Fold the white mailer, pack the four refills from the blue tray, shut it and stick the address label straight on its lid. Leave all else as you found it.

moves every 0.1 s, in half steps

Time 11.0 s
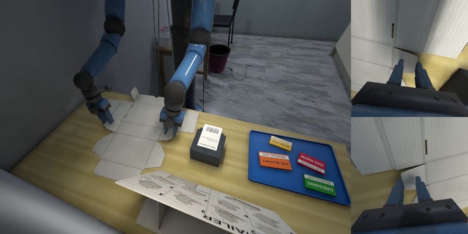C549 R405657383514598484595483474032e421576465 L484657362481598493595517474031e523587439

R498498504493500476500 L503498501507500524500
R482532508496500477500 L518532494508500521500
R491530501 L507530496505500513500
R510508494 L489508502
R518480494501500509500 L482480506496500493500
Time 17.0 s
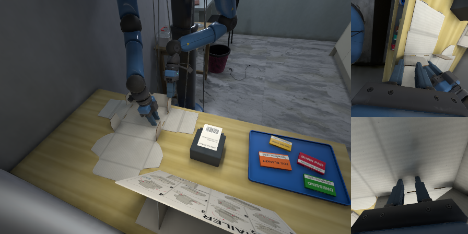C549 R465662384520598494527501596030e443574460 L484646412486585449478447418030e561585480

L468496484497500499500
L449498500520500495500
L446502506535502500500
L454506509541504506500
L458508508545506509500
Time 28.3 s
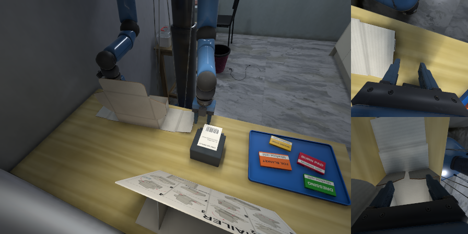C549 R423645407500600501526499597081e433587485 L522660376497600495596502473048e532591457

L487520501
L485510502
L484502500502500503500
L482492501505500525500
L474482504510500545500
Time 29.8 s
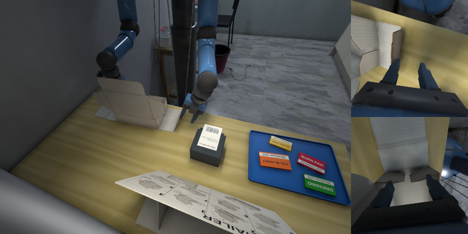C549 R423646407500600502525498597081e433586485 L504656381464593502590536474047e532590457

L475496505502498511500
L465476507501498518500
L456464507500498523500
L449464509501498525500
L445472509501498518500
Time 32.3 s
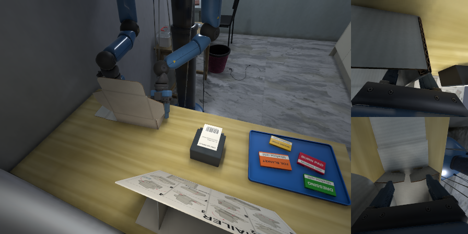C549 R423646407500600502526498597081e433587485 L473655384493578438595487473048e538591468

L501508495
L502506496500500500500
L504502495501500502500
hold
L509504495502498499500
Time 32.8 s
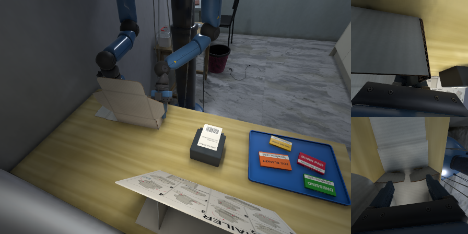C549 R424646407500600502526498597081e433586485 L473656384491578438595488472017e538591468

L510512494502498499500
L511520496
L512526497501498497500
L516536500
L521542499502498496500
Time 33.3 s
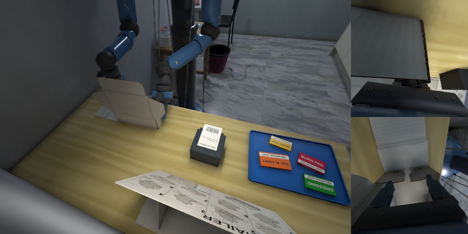C549 R424646407501600502526498597081e433586484 L473657384489578438596492472017e539590469

L523544500
L522542498
hold
hold
R499528503 L520538498495500496508
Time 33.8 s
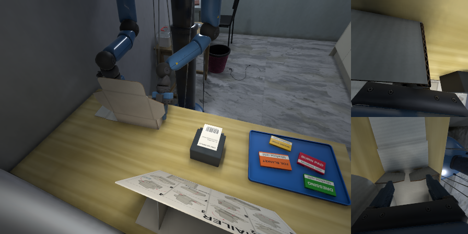C549 R423646407501600502526498597081e433586484 L473658384489579440596493472016e538590468

hold
L518538499
L515534498
L511512496492500495500
L508490490
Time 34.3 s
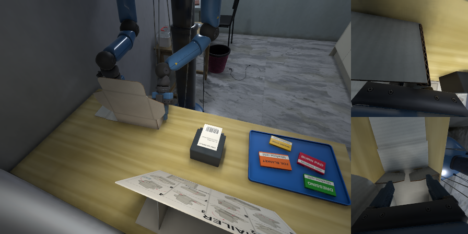C549 R423646407500600502525498597081e433587485 L473659385491581442596491473024e537591468

L505488488
hold
L501498495
hold
R500524504502500499463 L501502495498500501483
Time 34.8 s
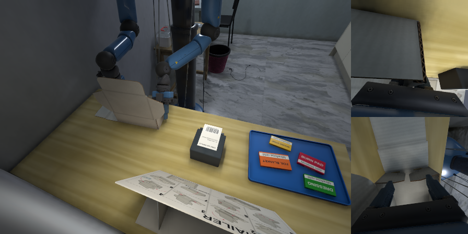C549 R423646407500600502526498597081e433587485 L474657384491579439596490473025e539591469

R498508501 L500508496502500511500
R497490499501502497500 L501514497505500520500
R494472497499520498500 L513508495504500514500
R490462499499542498500 L532504491499500505500
R491478501496558498500 L543504486
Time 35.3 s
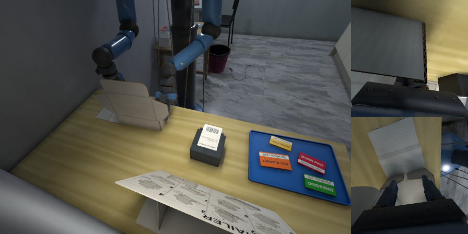C549 R422641407502600502536498593062e432587485 L476657383484579441596500473013e541590472

R494500501496568498500 L547504482
R497510502498570497500 L551504480
R496512500497570495500 L551504480498500501504
R490518499497570495500 L549504481
R486524496500568496500 L547504482
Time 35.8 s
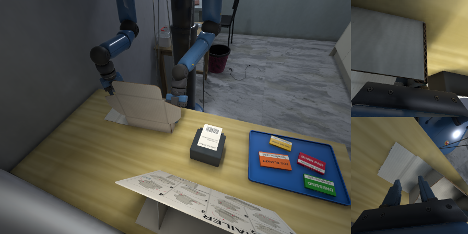C549 R420642407505600497585498552044e432587488 L489657378483579441596501473013e541589477

R483534494501568495500 L548504483
R481542491503568494500 L544506484
R479542492503564494500 L529508490
R482538492501556495500 L514512496
R487528494501542495500 L507516500
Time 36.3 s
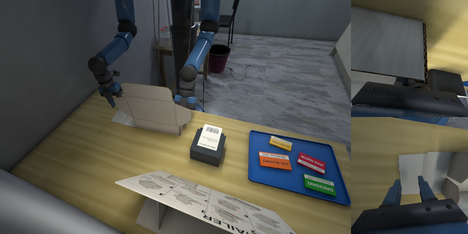C549 R415653406508600494599491486044e430587486 L499657375483579441596501473013e539589479

R491518496501528497500
R495510496500514500500 L504518500
hold
hold
hold
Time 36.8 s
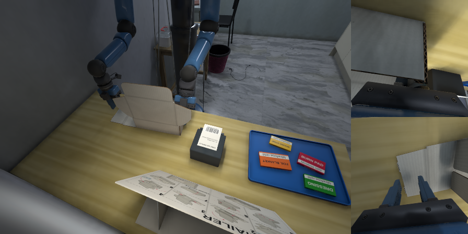C549 R413655405508599494596490473044e429586485 L499657375483579441596501473013e539589479

hold
R502502496
R504502495
hold
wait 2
R497526490
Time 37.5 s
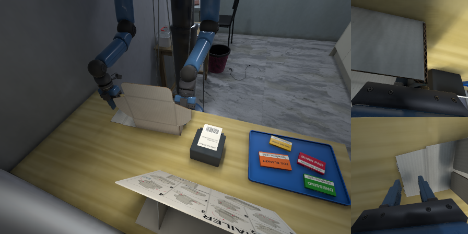C549 R414655405508599494596490474044e429586485 L499657374483579441596501473013e539589479

R493550483
R496540489
R500516493
R509504495
R515504494
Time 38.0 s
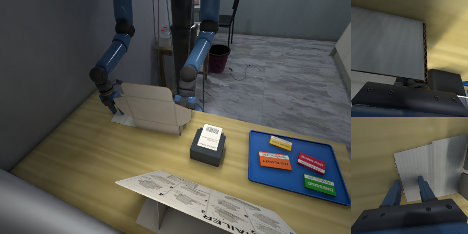C549 R413662403508599494596491473044e428585481 L499657374483579441596501473013e539589479

R515504494
R513502495
R513496495500500496500
R510488494499500494500
R510480494496500493500 L501518502
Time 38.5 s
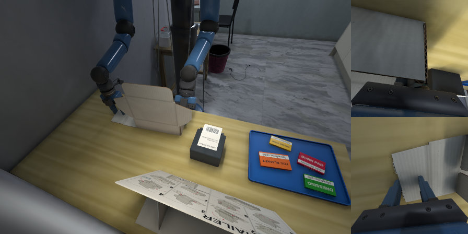C549 R414662403508599494596490473045e429585481 L499657374484579441596500473013e539589479

R511476496495500491500
R514472496493500488500
R518468494493500488500
R521466492495500487500
R523470491495500487500
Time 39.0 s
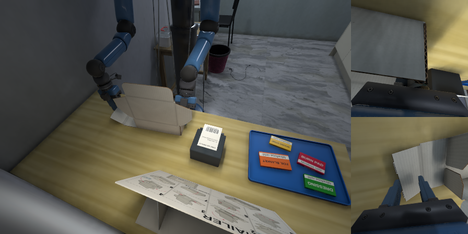C549 R416654402515598489595482474045e429586485 L499657374484579441596500473013e539589479

R521478492496500489500
R519484493497500490500
R515492494
hold
R507502496501500497500
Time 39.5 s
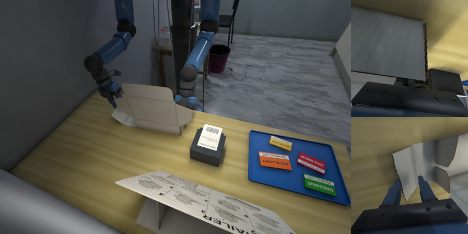C549 R419649401521597486594476475044e429586485 L499657374484579441596500473013e539589479

hold
hold
hold
R457516509509500523504
R411526522516500544500
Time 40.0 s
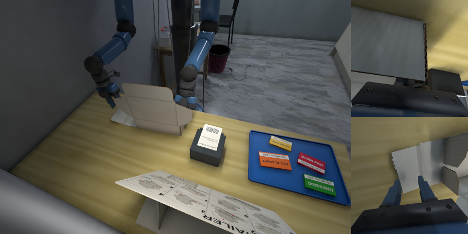C549 R413651403510599491596488474044e429586485 L499657374483579441596500473013e539589479

R403528525512500532500
R417530521
R456540512502500503500
R491548501
R509536495
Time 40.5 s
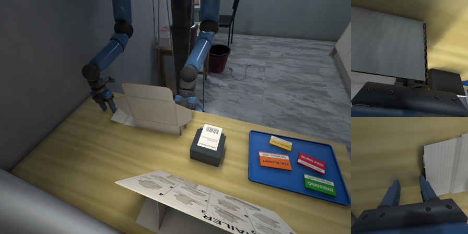C549 R400661406500600495597499474048e426585483 L499657374483579441596500473013e539589479

R513518495
R513508495
R513502495498500497500
R519492493490500476500
R525482492485500455500
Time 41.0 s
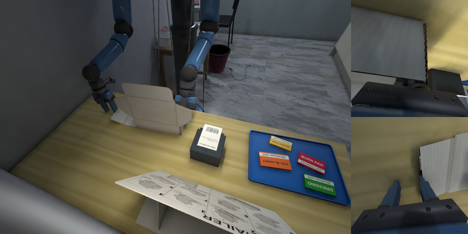C549 R402661406506599492596492473047e425585483 L499657374484579441596500473013e539589479

R538476489484500445500
R549472485482500446500
R554468482486500469500
R549470481493500492500
R544494484500500507500
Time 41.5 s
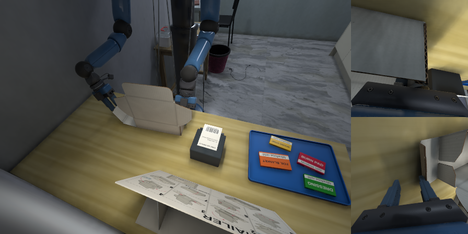C549 R414653402537590480588458476048e424586485 L499657374483579441596500473013e539589480

R537520488505500513500
R527530491508498509500
R518528494506498506500
R510512494503500501500
R510498494500500496500
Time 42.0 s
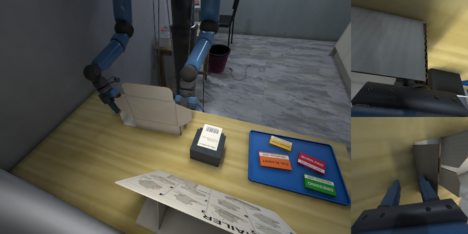C549 R419658401532593484590464475048e426586483 L499657374483579441596500473013e539589479

R517478493493500488500
R525462488489502481500
R538460485487504478500
R547464482489504477500
R553472480492502482500
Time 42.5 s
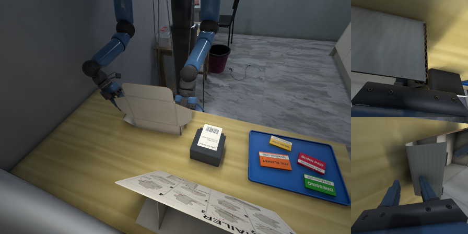C549 R428648398548584474582447478048e427587487 L499657374484579441596500473013e539589479

R554478478494502490500
R554486478
R555490479
R553496480502500508500
R550502482503500517500
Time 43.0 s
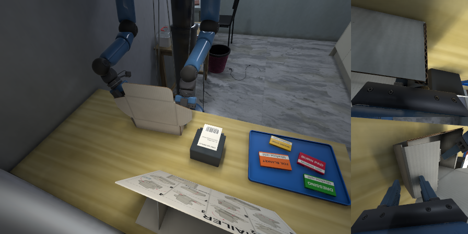C549 R442644394548583473581446478048e431587487 L499657374484579441596500474013e539589479

R545508483502502527500
R539514484500506535500
R523522484493508539500
R507530484485510541500
R498536480478510541500
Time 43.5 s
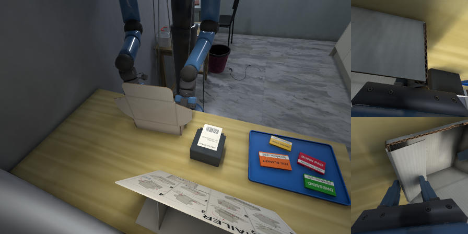C549 R450648390512592464594477474049e437588489 L499657374484579441596500474013e539589479

R495538480475506540500
R491534484473504541500
R488524491471502542500
R484516500479500540500
R480512502490500534500
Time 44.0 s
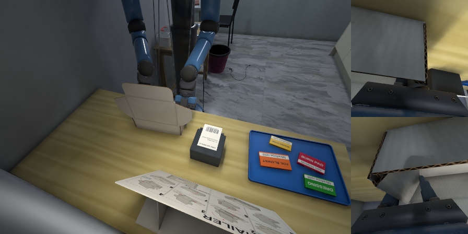C549 R447655388478580444596508474048e441589495 L499657374483579441596500473013e539589479

R487508501496500521500
hold
hold
R493508500502500499466
R488512500
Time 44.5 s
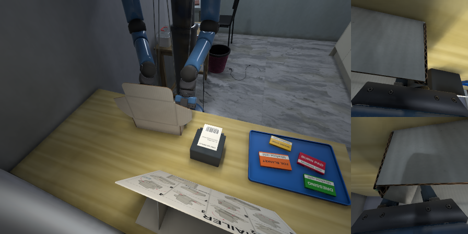C549 R445656388474578443596513474048e441589495 L499657374483579441596500473013e539589479

R490508499
R493502500
R493502500501500497500
R498502497
R498508497500502500500
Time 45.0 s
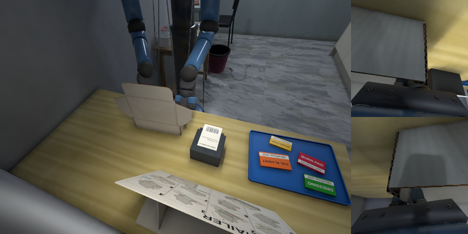C549 R444656388476579443596511474016e440589496 L499657374483579441596500473013e539589479

R499518498
R497528502500500500500
R494536506
R492542507
R492546510501500502500
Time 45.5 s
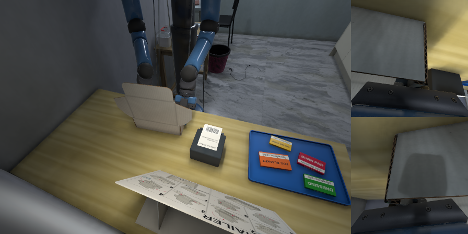C549 R444658388476579443596509473017e440589496 L499657374483579441596500473013e539589479

R491542508
hold
hold
R492538507498498504508
R492538507496498505500
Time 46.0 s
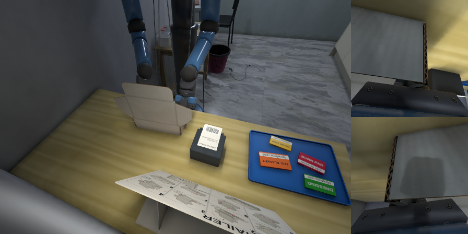C549 R444658389478581445596508473016e440589495 L499657374483579441596500473013e539589479

R493538504
R495534503
R496514500
R495494496495500508500
R496490493
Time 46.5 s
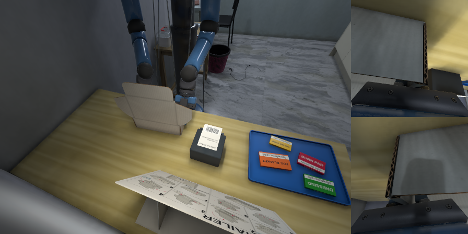C549 R444658389476581446596510474024e440589495 L499657374483579441596500473013e539589480

hold
hold
R501498497
R501498497500500500526 L501516502500500500537
R500486500512502488500 L499514498
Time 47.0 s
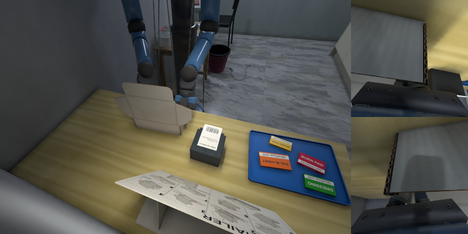C549 R444657389475579444596511473024e440589496 L499657374483579441596500473013e539589480

R500472504528504477500 L497510495
R505456509544502472500 L496506493
R509444516554500473500 L496502493
R509424516548500479500 L498500497
R506416510534500487500 L499494498502500499500
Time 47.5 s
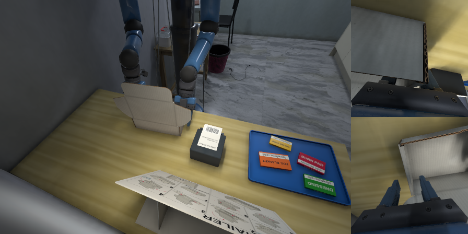C549 R445641392495598481596499473050e439586484 L499657374484579441596500473050e539589479

R503446510520500495500 L502478503522500494500
R503482510 L505456513540500488500
R505498516 L509440532546500487500
R505500525 L512432548544500488500
R507500531 L515430556540500488500
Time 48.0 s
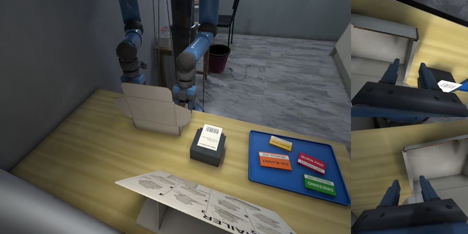C549 R446636397496599487596500473050e440586483 L501643381492596473596500473050e536590472

R508500530 L515432554535500489500
R507500519 L509458534524500493500
L503486512
hold
hold
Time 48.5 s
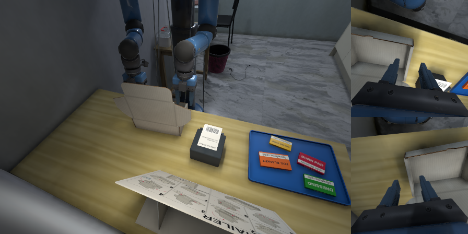C549 R447636400496599487596500473050e440587486 L503636387496599486596500473050e535591469

hold
hold
R499500503
R500500504 L503498505
R499500503
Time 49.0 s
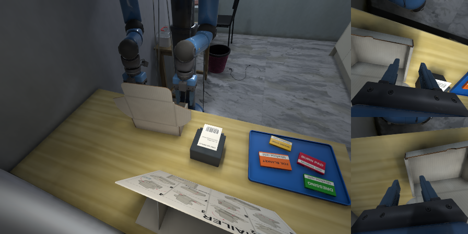C549 R447636400496599487596500473050e440587487 L503636388496599486596500473050e535591469

hold
hold
hold
B499504499
B498511496
B497519492
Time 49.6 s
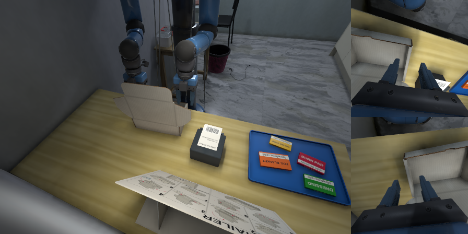C549 R448636400496599487596500473050e441587486 L504635387496599486596500473050e536591468

R506500499500500500500 B496526489
B495533486
B495538484
B494543482
B494546480
